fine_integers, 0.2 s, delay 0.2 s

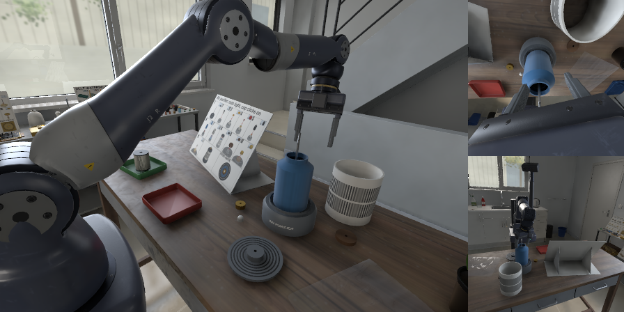R 637 -61 237, -28 -13 -95, 41 -91 0, 74. Base. Camera 104 -372 438, 59 70 -40, 77 -64 3
63698,-6148,23706,29721,6342,-4679,7432,0,0,0

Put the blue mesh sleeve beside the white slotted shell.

61744,-3578,24952,25922,13252,-5312,7432,14,2,-1
